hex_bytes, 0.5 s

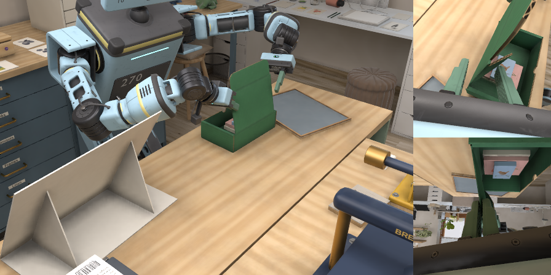R 82 655 1273, 60 60 53, -76 23 60, 5. L 209 657 1413, -32 61 -73, -88 10 47, 43. Base. Camera 808, 0 52 86, 100 0 0

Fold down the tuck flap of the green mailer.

800800800800800800FCA99893B415DF34C2C399CE800800800
